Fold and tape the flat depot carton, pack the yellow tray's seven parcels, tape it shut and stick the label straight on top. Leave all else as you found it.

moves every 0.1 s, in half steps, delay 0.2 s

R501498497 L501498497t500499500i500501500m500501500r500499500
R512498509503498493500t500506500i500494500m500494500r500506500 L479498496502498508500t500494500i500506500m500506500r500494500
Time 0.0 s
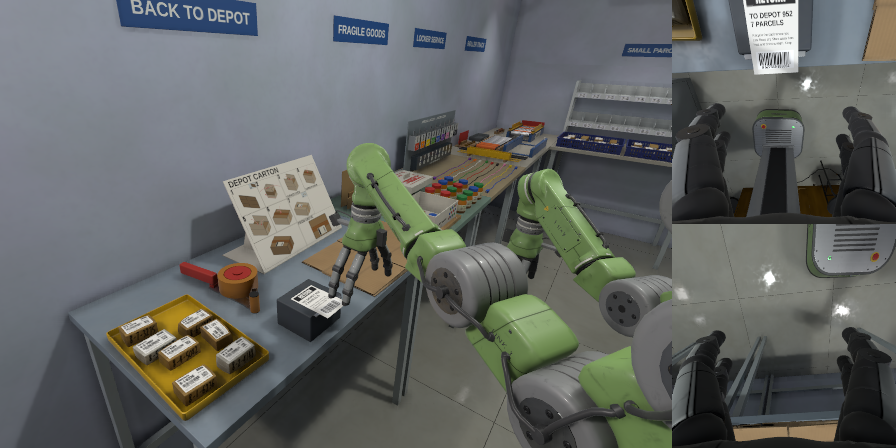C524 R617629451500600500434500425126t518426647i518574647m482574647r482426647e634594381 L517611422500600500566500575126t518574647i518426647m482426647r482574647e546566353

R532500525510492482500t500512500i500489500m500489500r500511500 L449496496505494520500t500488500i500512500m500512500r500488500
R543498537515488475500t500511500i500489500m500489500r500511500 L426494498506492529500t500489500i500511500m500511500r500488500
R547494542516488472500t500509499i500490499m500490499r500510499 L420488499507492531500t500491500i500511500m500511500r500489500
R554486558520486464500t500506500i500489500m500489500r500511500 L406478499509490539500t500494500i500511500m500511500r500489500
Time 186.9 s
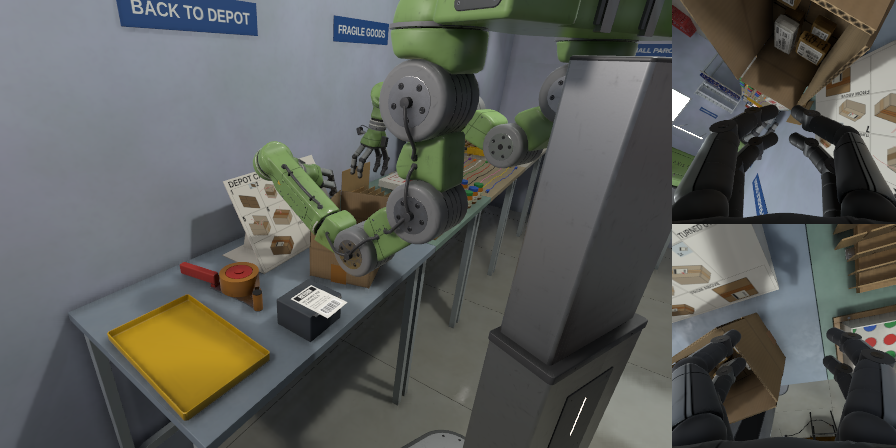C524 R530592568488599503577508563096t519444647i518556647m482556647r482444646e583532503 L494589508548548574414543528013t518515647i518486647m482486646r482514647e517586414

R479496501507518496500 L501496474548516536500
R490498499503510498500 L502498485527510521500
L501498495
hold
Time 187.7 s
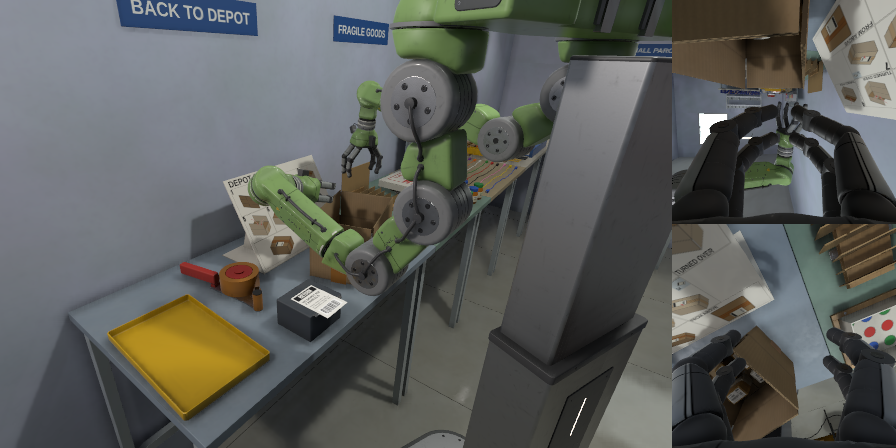C524 R524592569494599510586500550096t519444647i518556647m482556647r482444646e576530502 L494588503548531582414500550013t518515647i518486647m482486646r482514647e522591406

R506496499 L504498500
hold
hold
hold
B496497504
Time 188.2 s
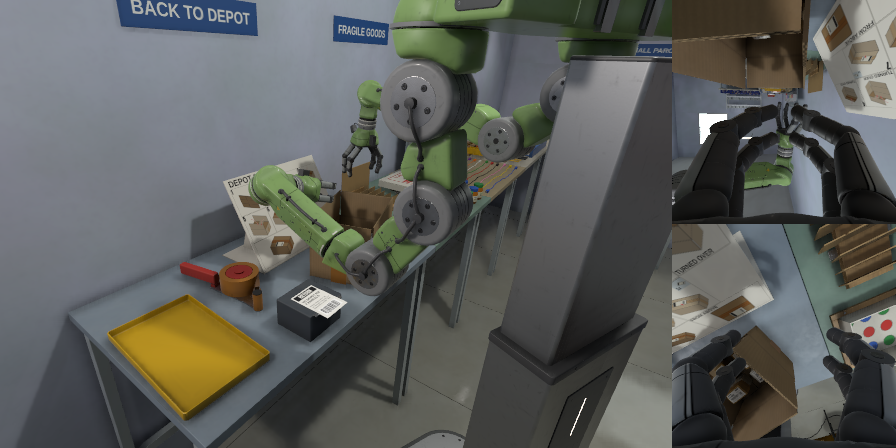C524 R524591569494599510586500550096t519444647i518556647m482556647r482444646e577530502 L494588503548531582414500550013t518515647i518486647m482486646r482514647e523591406

B487491514
B474482529
B463474540
B458470545
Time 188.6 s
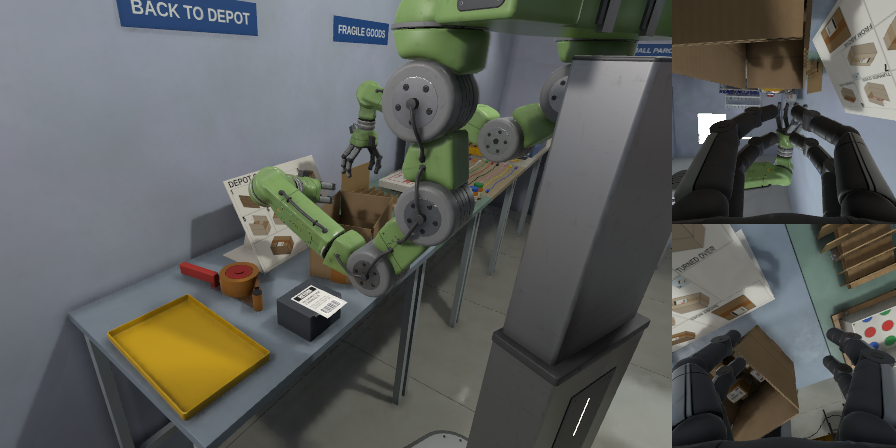C524 R523592568494599509586500552096t519444647i518556647m482556647r482444646e577529501 L494589501547531583413501549013t518515647i518486647m482486646r482514647e525591404

B461472542
R504500500 B468478534
B481487521
hold
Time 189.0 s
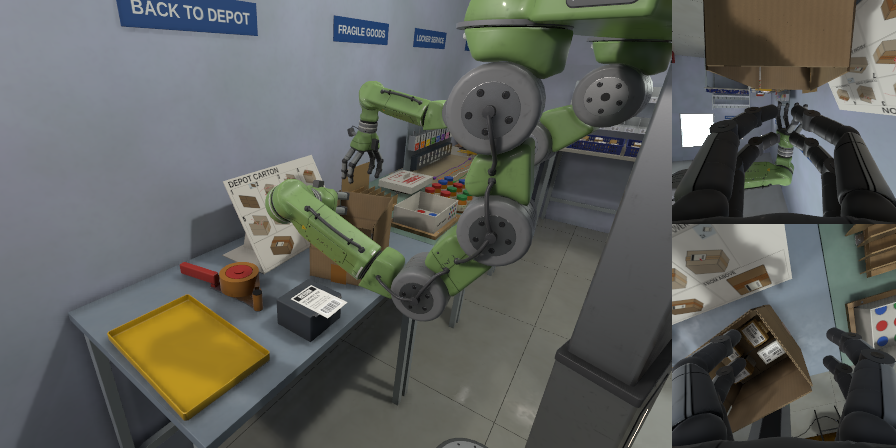C524 R524590548492599509579500562096t519444647i518556647m482556647r482444646e584530490 L503587478536531588407500538013t518515647i518486647m482486646r482514647e544591388

hold
L488506503
hold
hold
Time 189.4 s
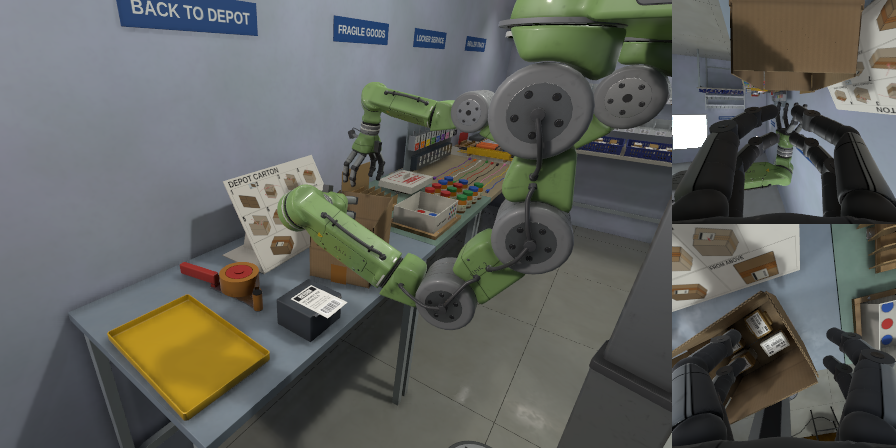C524 R523591545492599508576500565096t519444647i518556647m482556647r482444646e585529488 L505588474533531589406500534014t518515647i518486647m482486646r482514647e549591384

hold
hold
hold
hold
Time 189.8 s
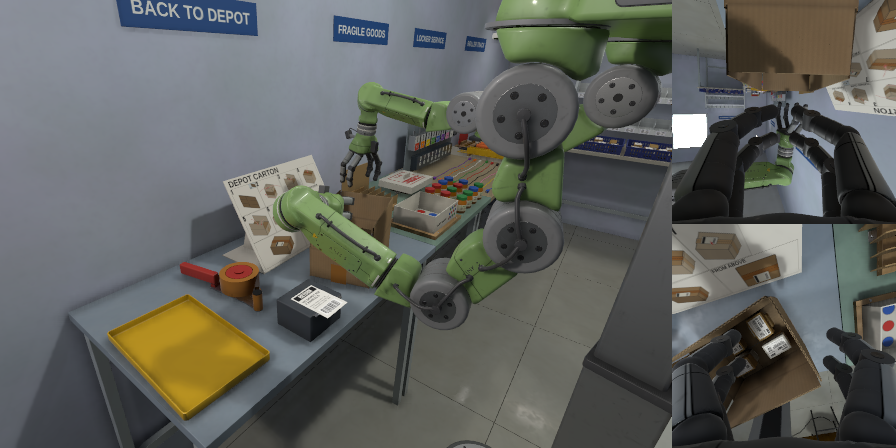C524 R522591544492599509576500565096t519444647i518556647m482556647r482444646e585530488 L504588474533531589406500534014t518515647i518486647m482486646r482514647e549591384

hold
R500530496e497530499 L502532508t500495500i500505500m500505500r500495500e500500500
R499562491 L505566516e507510500
R498582489e495570499 L506586522t500495500i500505500m500505500r500495500e503508501
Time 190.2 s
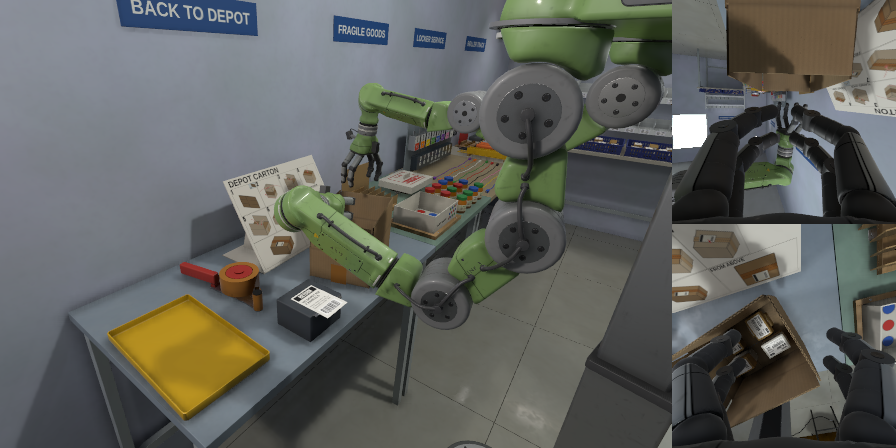C524 R522592545493599508576500565096t519444647i518556647m482556647r482444646e585529488 L504588474533531589406501534014t518515647i518486647m482486646r482514647e549591384

R497576495503504501500 L506582525t500495500i500505500m500505500r500494500
R492548502503528501500e488530503 L505552520t500495500i500505500m500505500r500494500e499500503
R489514509501548502500 L505518516t500495500i500505500m500505500
R490494503501536502500 L509500518t500492496i500512494m500512494r500488494
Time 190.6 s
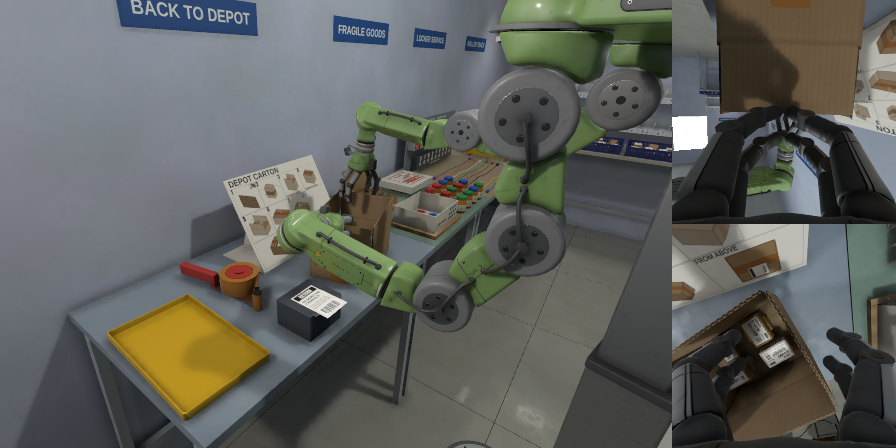C524 R521607543493599509577500564096t519444647i518556647m482556647r482444646e584542487 L505604479533531589406501535002t518509647i518491647m482491647r482509647e550593384

R497494490500514500500 L513498525t500481489i500528483m500527484r500473483
R495496477 L517506536t500486493i500521489m500520490r500479489
R494498466500496500500 L518518545t500480489i500529482m500529483r500471482
R496504447500468500500t499499500m500499500e511538468 L517532543t500475485i500536476m500535476r500465476e495498510
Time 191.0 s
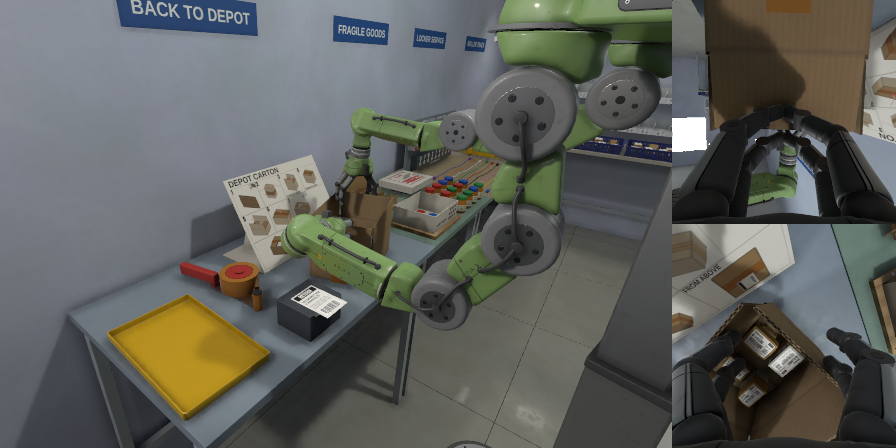C524 R519609544495599511590500544095t519445647i518556647m482556647r482444646e582541488 L506607483533531589406500534000t518505646i518495646m482494646r482505646e550593385

R499508428500438500500t500499500e523552458 L516542535t500473482i500539471m500538471r500461471
R505516420500424500500m500496500e527548456 L512546521t500470480i500542468m500541468r500458467
R510524419500424500500 L507546508
R509532427497434499500m500491501 L503540498
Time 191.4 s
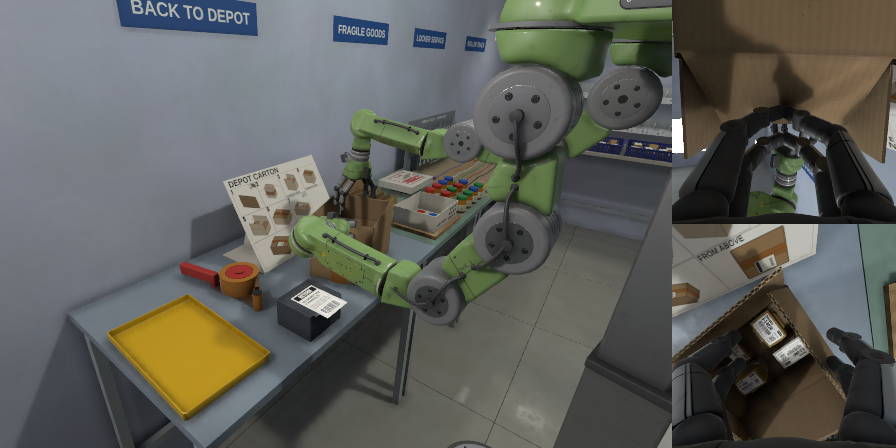C524 R517609534492599510577500563096t518444647i518556647m482561646r482444646e584547481 L509612492533531589406500534000t518504646i518495646m482495646r482504646e549592388

R507540438497446499500m500489501 L501534495
R501546455497468499500m500488502 L500526493
R496548467i500498500m500488502 L500518493
R496544479m500488502 L499510494500500500500
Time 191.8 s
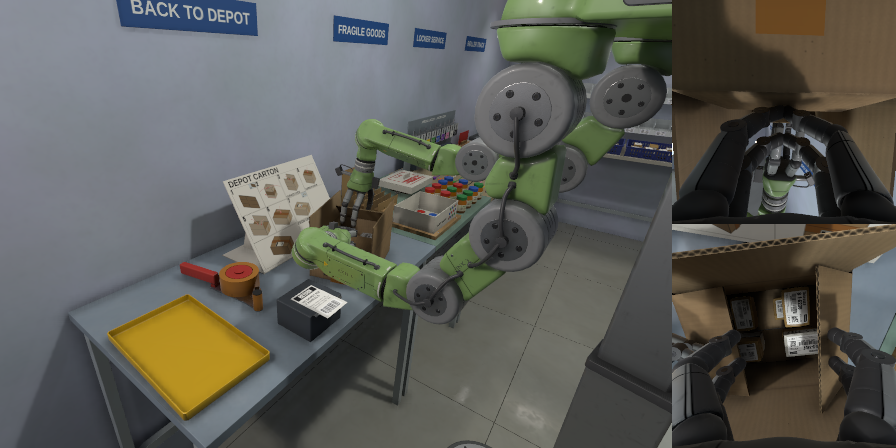C524 R519615520489599506539499592098t519444647i518557647m482562645r482444646e590556473 L509620493533531589406500534000t518504646i518495646m482495646r482504646e549593389

R498540485i500499500
R499532491m500489501 Li500542467
R501524495m500491501 L501498497
R502516496 L499474498t500473482i500539470m500538471r500461471
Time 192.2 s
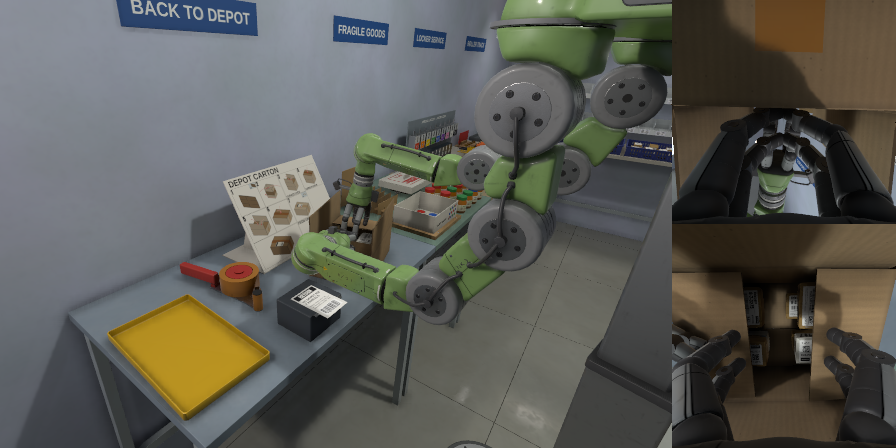C524 R518624515489599505534499594096t519444647i518556647m482556646r482444646e590560471 L509622492533530590406500534000t518504646i518495646m482495646r482504646e549593389

Rm500496501 L496446498496500498500t500477486i500534477m500533478r500467477
Rm500498501 L486426499488500484500t500475483i500537473m500536474r500464473
Rm500499501 L474414499478502471500t500472481i500541469m500539470r500460469
Rm500500501r500498501 L460414503473504463500t500471480i500542467m500541468r500459467
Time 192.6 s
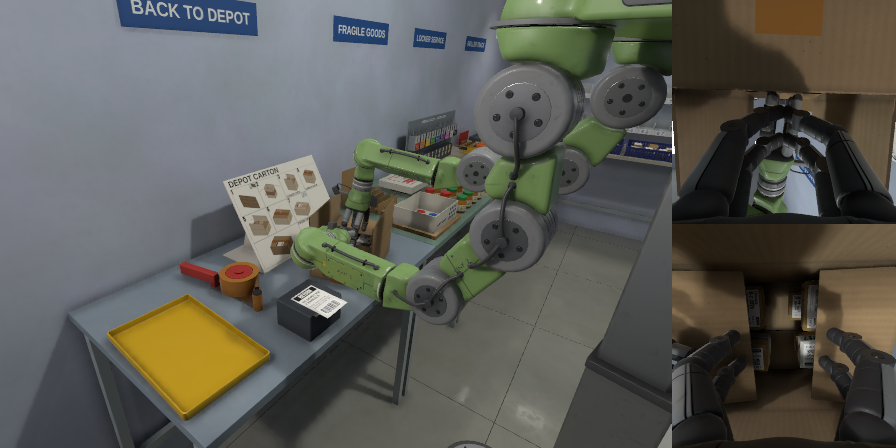C524 R517626514489599504534500594096t519444647i518556647m482550647r482445646e590561471 L509617492533531589406501534000t518504646i518495646m482495646r482504646e549592388

Rm500501500 L447422509473504463500
Rm500503500r500497501 L430442519479502473500
Rr500497500 L420464530486502485500t500476485i500535475m500534476r500465475
Rm500504499r500496499 L429482529t500483489i500527483m500526483r500474483
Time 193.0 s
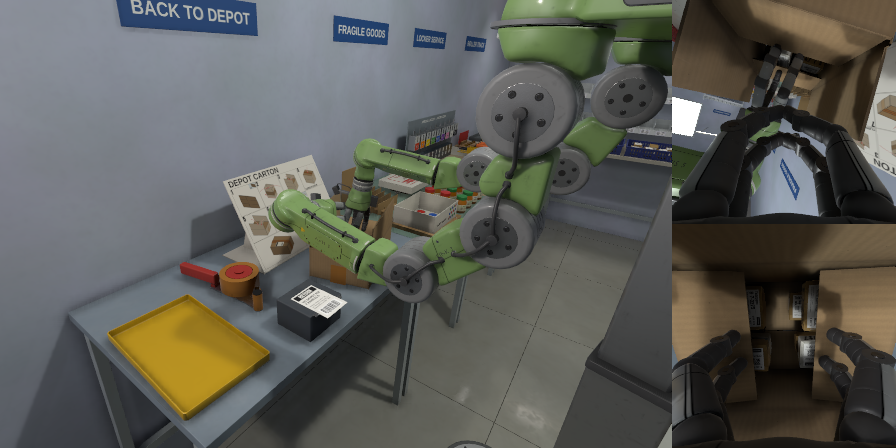C524 R517626514489599504534500594096t519444647i518556647m482551648r482446647e590561471 L501600493543537582410530533000t518504646i518495646m482495646r482504646e536585396

Rm500505499 L446490523t500490493i500518490m500517490r500483490
Rm500506499 L472496512t500497497i500508496m500507496r500493496
Rm500506499 L493496504t500500499i500502498m500502498r500498498
Rm500506499r500497500 Li500502499
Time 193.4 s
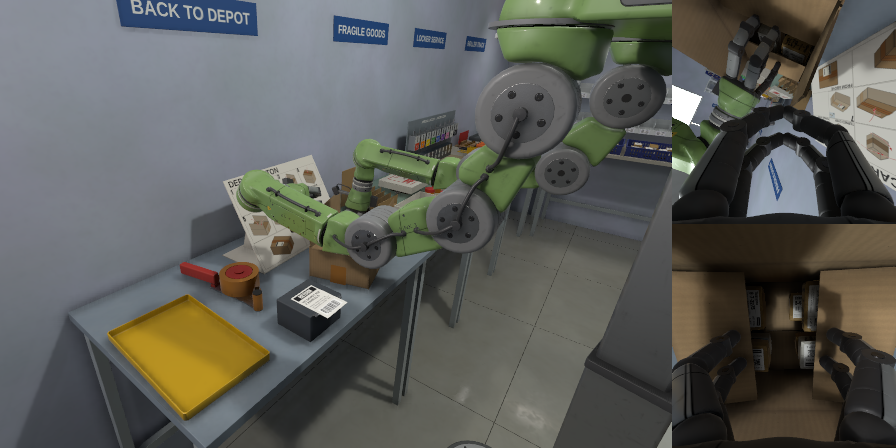C524 R517626514489599504534500594096t519444647i518556647m482552647r482445647e590561471 L485595498547539579413538532000t518505646i518495646m482495646r482505646e521575406

Li500502499m500502499
Rm500505500
hold
L503500501
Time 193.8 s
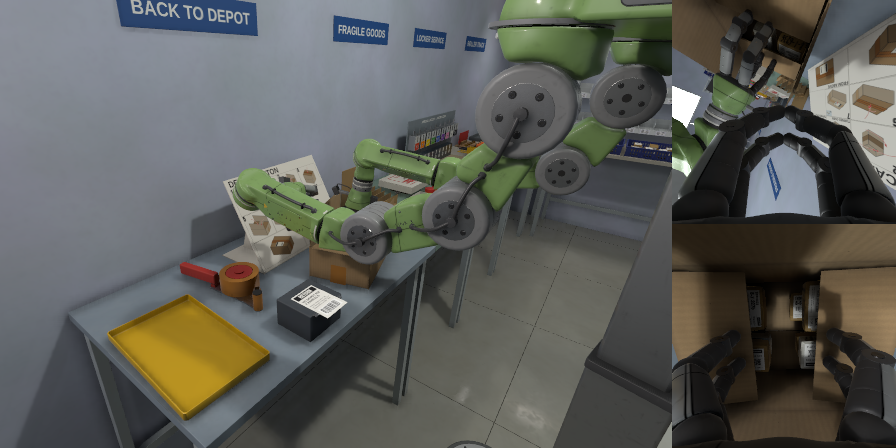C524 R517626514489599504534500594096t519444647i518556647m482556646r482443647e590561471 L484595499546539580413538532000t518507646i518494646m482493646r482506646e520574406

L503500501
Rm500502500 L503500501
Rr500499500
hold
Rm500501500
L500502500
L499510498500502500500
L499516498
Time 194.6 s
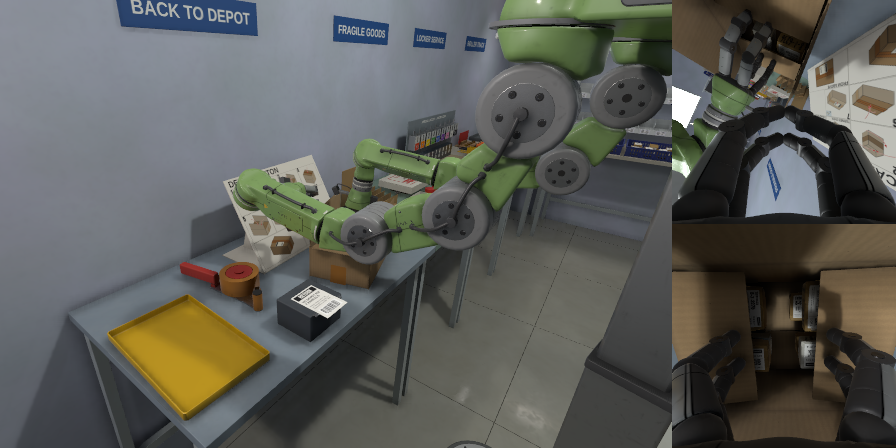C524 R517626514489599504534500594096t519444647i518556647m482557646r482443647e590561471 L484595499546539580413537532000t518507646i518494646m482493646r482506646e520574406

L502518499
Rm500500501r500500499 L504516500
Rm500500501 L504516500
Rm500499500 L511512495i500503499
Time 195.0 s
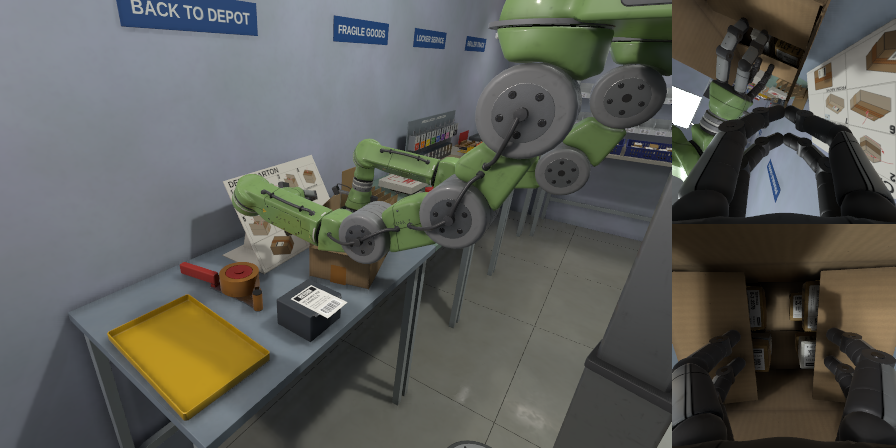C524 R517626514489599504534500594096t519444647i518556647m482557646r482443647e590561471 L484599499547539579413538533000t518507646i518494646m482493646r482506646e519574407

L523512491t500489495i500517491m500517491r500483491
Rr500501501 L535514488t501479488i500532479m500532479r500468479
L538516486t501472481i500541467m500540468r500460468
L538520486i500540468m500540469r500460469
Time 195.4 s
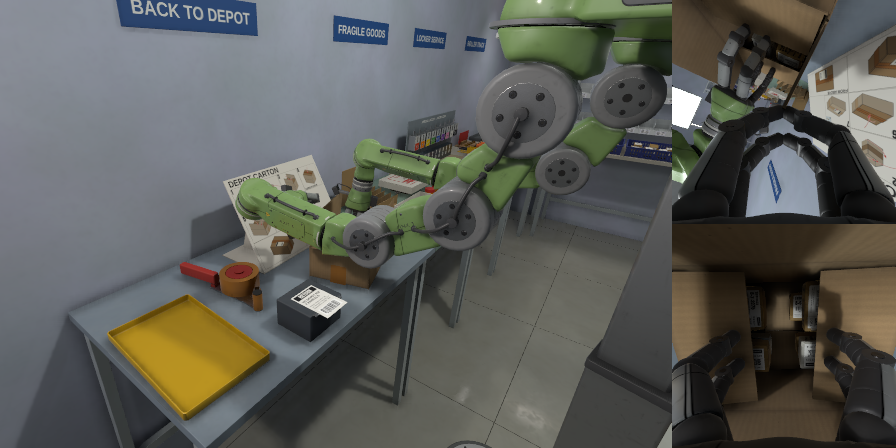C524 R517626514489599504534500594096t519444647i518556647m482557646r482443646e590561471 L486600498546539580413537533000t518504644i518495645m482494645r482505645e521575406

Rr500501501 L537524487t501473482i500540469
Rm500498500 L536528485m500540470
L534532486i500541469
Rr500501501 L527530491i500542468
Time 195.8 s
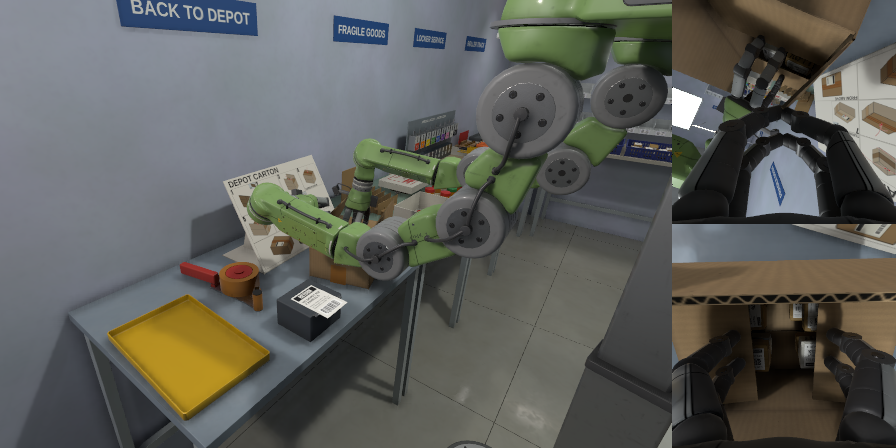C524 R517626514489599504534500594096t519444647i518556647m482557646r482443646e590561471 L493602496546539580413537533000t517501643i518494646m482495645r482504645e527580402

L515520493t502477484
Rm500498501 Li500544466r500460469
Rr500502500 Lt502477485
hold
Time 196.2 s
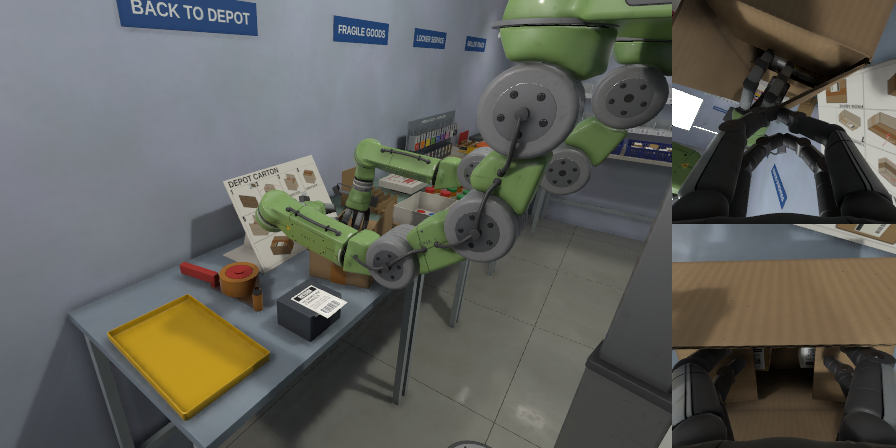C524 R517626514489599504534500594096t519444647i518556647m482556646r482443647e590561471 L497605494547539579413537533000t517498642i518492647m482495645r482504645e531583400

Lm500541469
R503486501t500505500i500495500m500493500r500504500
R504454502500498500500t500511500i500489500m500488500r500510500 Li500546464
R509424499506484499500t500511500i500488500m500488500r500512500 L504508500r500459469
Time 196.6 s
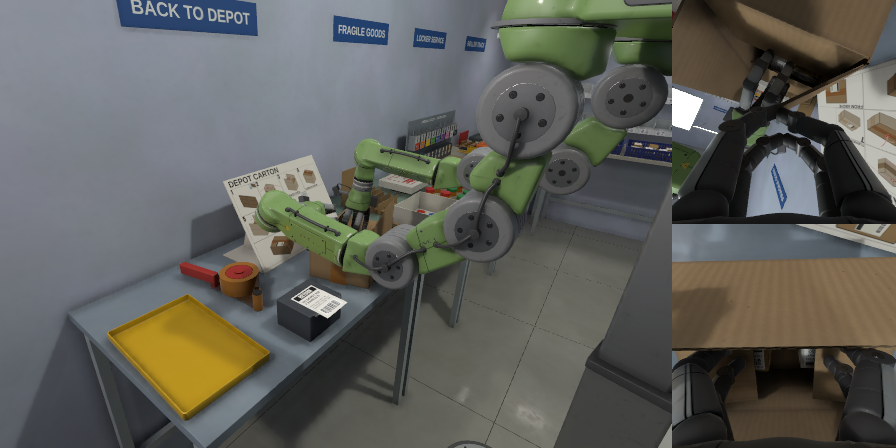C524 R517626514489599504534500594096t519444647i518556647m482556647r482444647e590561471 L497605494547539579413537533000t517498642i518491648m482495645r482504645e531583400

R518410499515462498500t500508500i500488500m500488500r500512500
R524410497523442495500t500504500i500488500m500488500r500512500
R530418496531426493500t500504500i500488500m500488500r500512500
R536432497533420492500t500505500i500488500m500488500r500512500 Lr500459468
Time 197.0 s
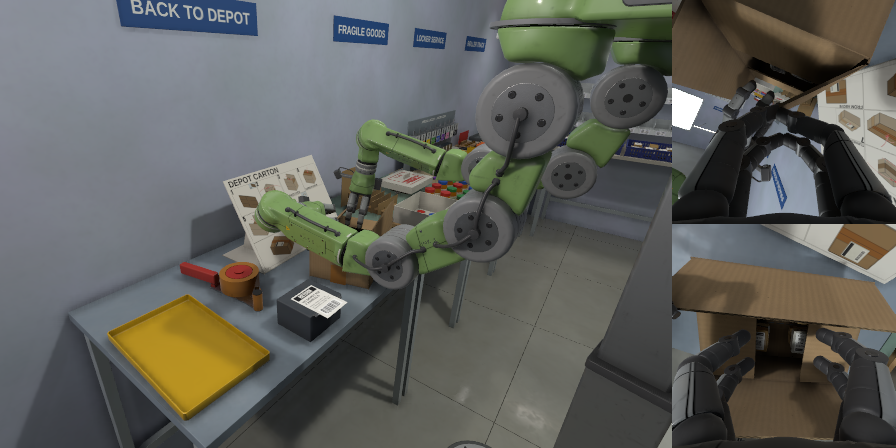C524 R519610514488599509516493598070t519456647i518542647m482542647r482456647e592558469 L497605494547539579413538533000t517497642i518491648m482495645r482504646e531583400

R538442498533418492500t500508500i500488500m500488500r500512500
R545460501530422491500t500512500i500488500m500488500r500512500e542538477 Le500500500
R551484504528430492500t500512500i500488500m500488500r500512500
R557504505526436493500t500512500i500488500m500488500r500512500
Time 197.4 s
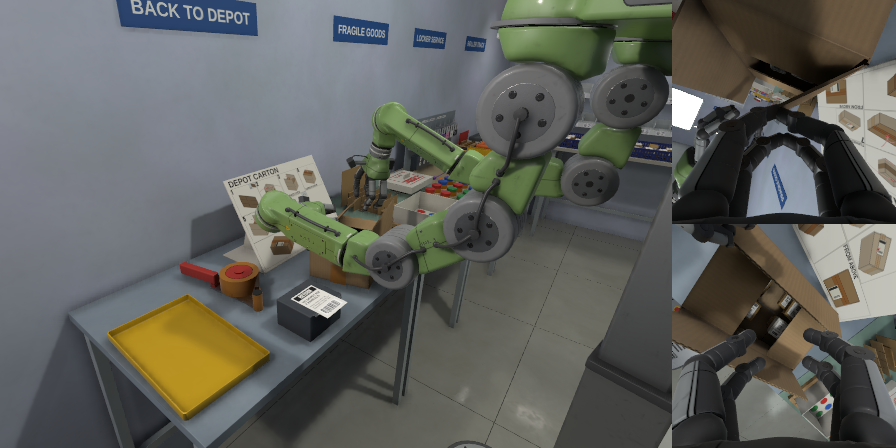C524 R526596513483595525460470587049t519463647i518528647m482528647r482471647e599561463 L497605494547539579413538533000t517497642i518491648m482495645r482504646e531583400

R558510507526438493500t500512500i500494500m500495500r500506500 L503506501500500500500
R555512506524444493500t500512500i500495500m500495500r500506500
R548512506520452495500t500504499i500492498m500493498r500508498
R534508503514466496500t500511495i500480491m500479491r500522491
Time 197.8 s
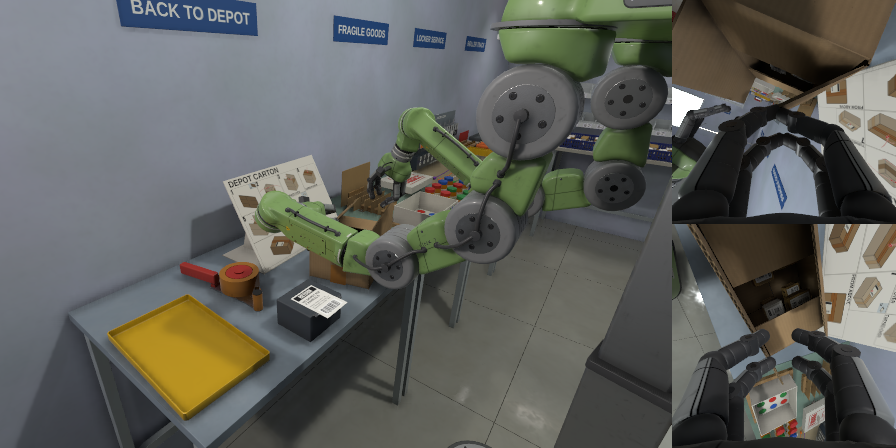C524 R538596515474591533425459552021t519479647i518516647m482517647r482482647e611572457 L497606494547539579413538533000t517497642i518491648m482495645r482504646e531582400

R517504501506484499500t500502499i500498499m500498499r500502499
R503500501502496499500t500508498i500493497m500493497r500507497
Rt500496502i500511504m500508503r500492503
Rt500498501i500503501m500502501r500499501
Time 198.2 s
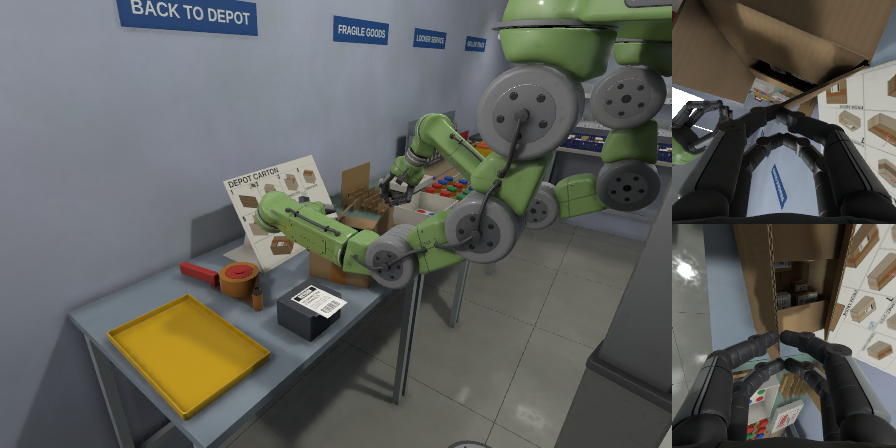C524 R543598515468588534415457532002t519487644i518505643m482508644r482492644e619577454 L497606494547539579413538533000t517497642i518491648m482495645r482504646e531582400

Rt500497502i500509503m500507503r500493503
Ri500505502
R500502500
hold
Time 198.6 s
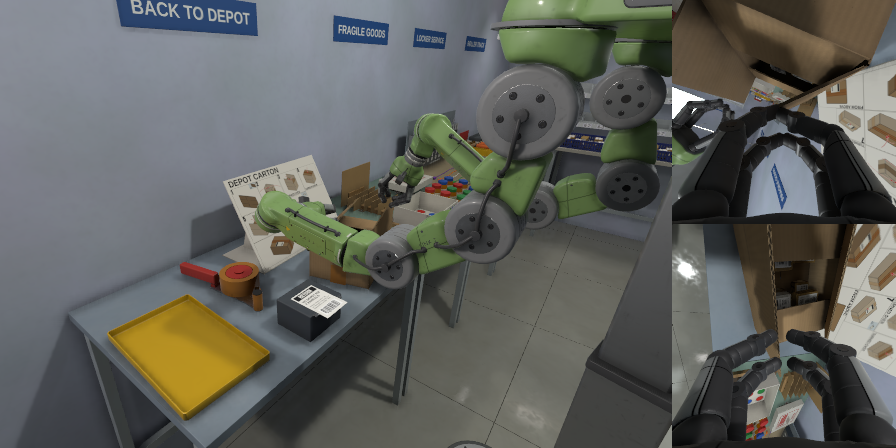C524 R543598515469589534415458532010t519486646i518512645m482512646r482488646e619577454 L497606494547539579413538533000t517497642i518491648m482495645r482504646e531582400

hold
hold
R501504502t500504500i500495500m500495500r500505500
R501508502
R503512501t500504500i500495500m500495500r500505500
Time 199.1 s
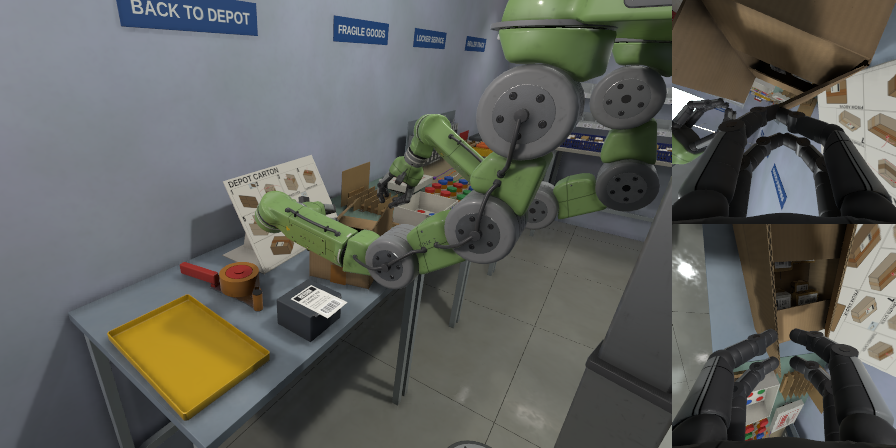C524 R543598515469589534415458532012t519486646i518514647m482514647r482486647e619577454 L497606494547539579413538533000t517497642i518491648m482495645r482504646e531582400

R502512499t500504500i500495500m500495500r500506500
R502512499t500504500i500495500m500495500r500505500
R501512502t500504500i500495500m500495500r500505500
R501512502t500502499i500495498m500495498r500505498
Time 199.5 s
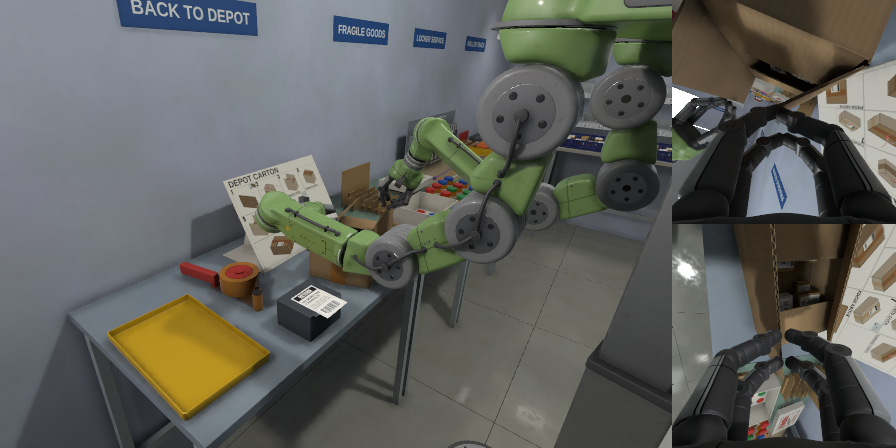C524 R543600515469589534415458532001t519491646i518508647m482508647r482492647e620578454 L497606494547539579413538533000t517497642i518491648m482495645r482504646e531582400

R497512502t500507497i500488494m500487494r500513494
R486510504t500504498i500491496m500490495r500510495
R475512508
R468516513r500510496
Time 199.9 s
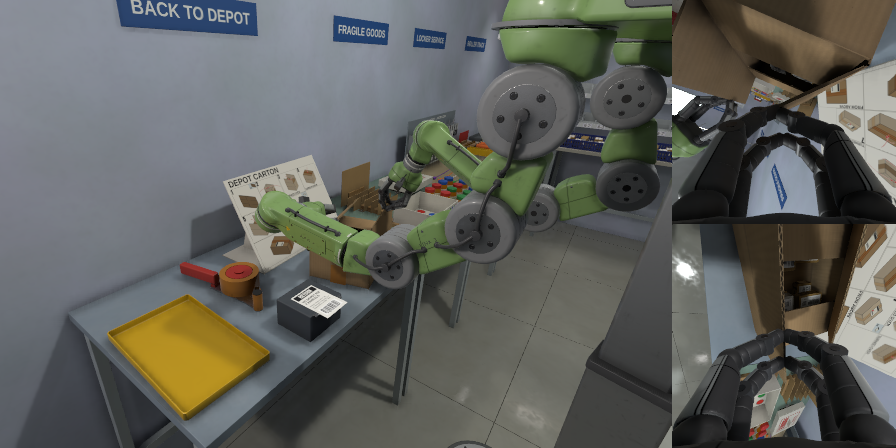C524 R542602516468588535415457532000t519495645i518505646m482506647r482494647e620578454 L497606494547539579413538533000t517497642i518491648m482495645r482504646e531582400

R466518514
R468520513
R467524511
R470526511
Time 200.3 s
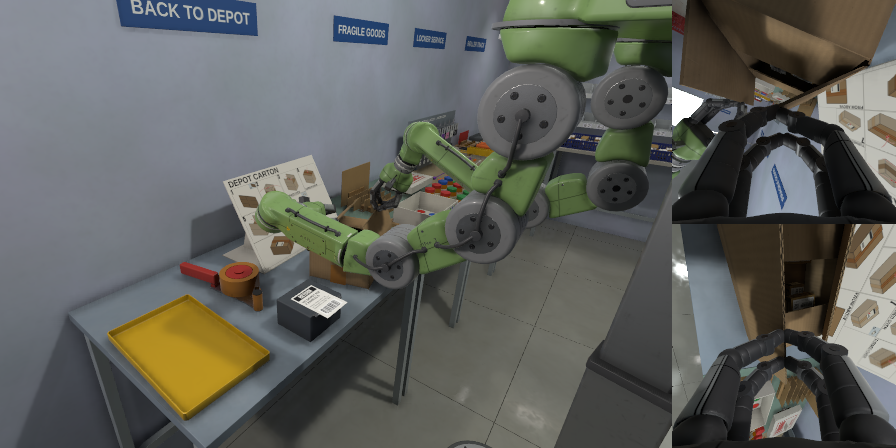C524 R536604518469589534415458532000t519495645i518505646m482506647r482494647e615577456 L497606494547539579413538533000t517497642i518491648m482495645r482504646e531582400

R471528510 L503508501
R473528509 L512514497
R476528507 L522522494
R481526507 L524526493
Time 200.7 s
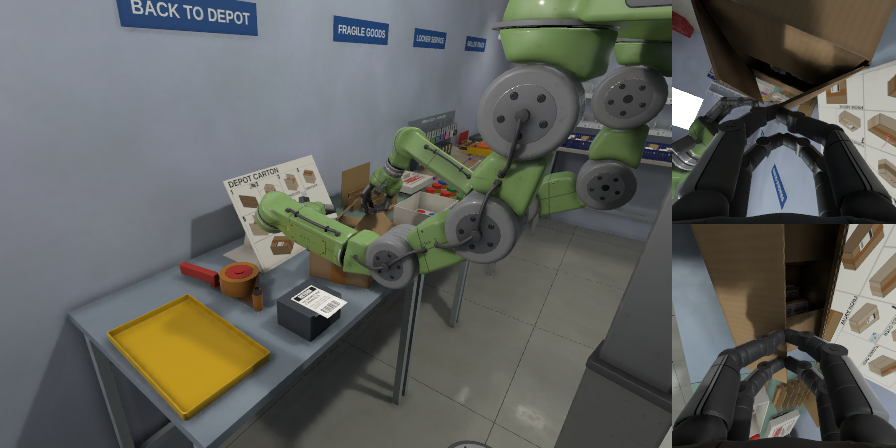C524 R529608521469589534415458532000t518495645i518506647m482506647r482494647e611576459 L497606494547539579413538533000t517497642i518490648m482495645r482504646e531582400

R483522506t500504499 L520524495
Rt500505498i500490495m500490495r500511495 L514516496
R496506500t500506497i500488494m500488494r500512494
Rt500508497i500487494m500487494r500514494
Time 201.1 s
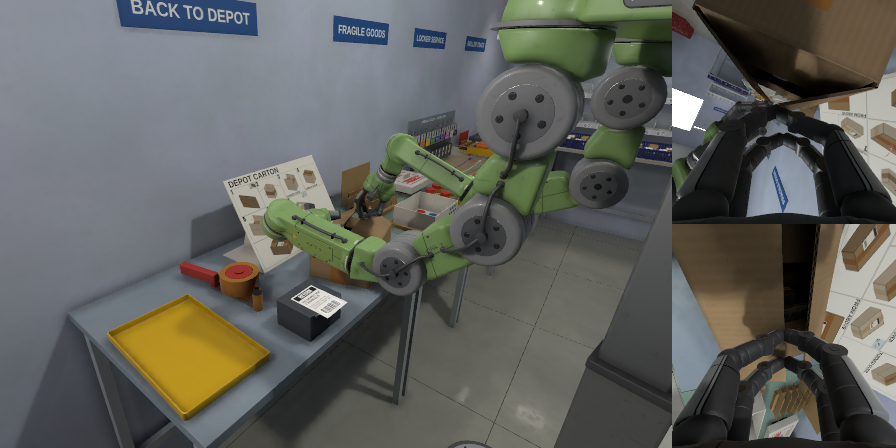C524 R526613522469589534415458532000t519494646i518506647m482506647r482494647e608576460 L501610492547539579413538533000t517497642i518491648m482495645r482504646e534585398

Rt500508497i500486493m500486493r500515493
Rt500509496i500485492m500485492r500516492 Lt502479485i500546465m500540470r500460469
Rt500510496i500484492m500483492r500517491 L503498501t501493495i500530480m500525484r500475484
Rt500504499i500492497m500492497r500508496 L501494502t501524504i500494497m500489500r500511500
Rt500501500i500496498m500496498r500505498 L499496503t501541505i500467499m500462501r500538501
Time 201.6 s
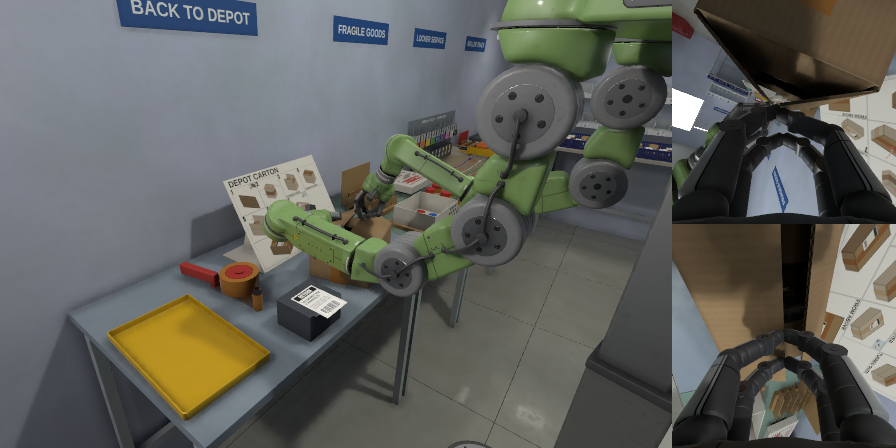C524 R525613522469589534415458532000t518494646i518505647m482506646r482495647e608577460 L501610492547539579413538533000t517497642i518491648m482495646r482504646e535585398

L498502501t501544504i500462500m500460501r500541501
Rt500501499r500505497 L503506498t501535500
Rt500512493i500480488m500480488r500520488 L510504497t501523497i500486499
Rt500514492i500477486m500477486r500523486 L514502496500502504500t502514498
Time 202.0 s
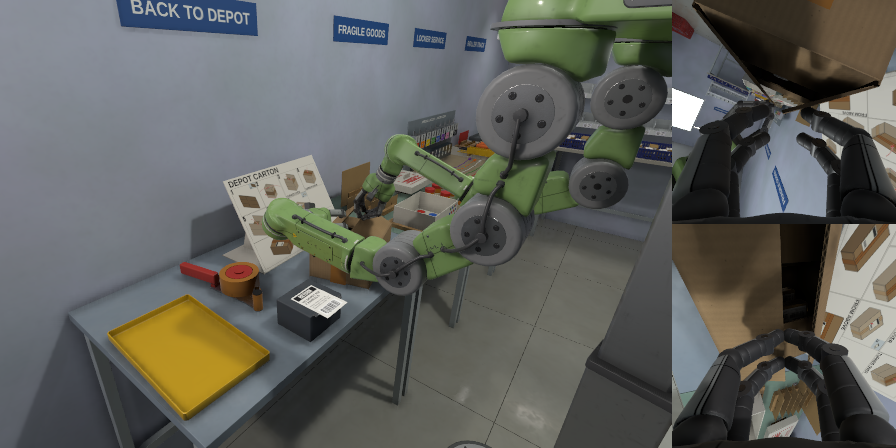C524 R525613522469589534415458532000t518494646i518506647m482507647r482494647e608577460 L501609493547539579413537533049t517533647i518468648m482468647r482532647e534585398

Rt500511494i500481489m500481489r500519489 L517502494505502511500
Rt500504498i500491496m500491496r500509495 L523508491509500523500t502502500
Rt500499500i500498499m500498499r500502499 L528512488511500533500t501498500
Rt500499500 L526518489515500540500t501493501
